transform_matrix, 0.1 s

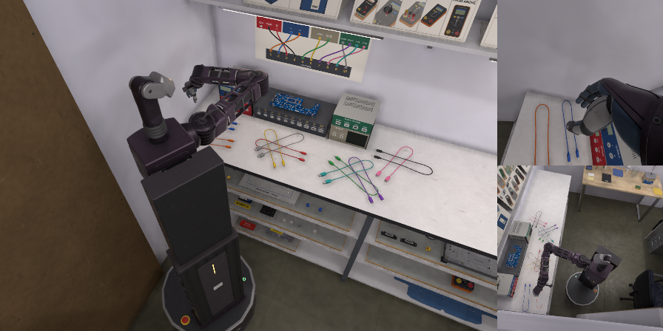R 472 -318 1110, 0 0 -100, 100 0 0, 35, tips 13 15 105, 18 63 105, 3 63 105, -10 64 102, -23 66 92. Base. Camera -759 198 2125, 54 -36 -76, -58 -81 -3
matrix: 0.001 1.000 -0.003 0.472 1.000 -0.001 0.002 -0.318 0.002 -0.003 -1.000 1.110; gripper: 0.035; thumb: 0.013 0.015 0.105; index: 0.018 0.063 0.105; middle: 0.003 0.063 0.105; ring: -0.010 0.064 0.102; little: -0.023 0.066 0.092
base: 0.000 0.000 0.000

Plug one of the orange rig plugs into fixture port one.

matrix: 0.036 0.999 0.000 0.485 0.999 -0.036 -0.005 -0.326 -0.005 0.000 -1.000 1.097; gripper: 0.023; thumb: 0.014 0.027 0.103; index: 0.018 0.057 0.104; middle: 0.003 0.060 0.104; ring: -0.010 0.061 0.102; little: -0.023 0.063 0.092
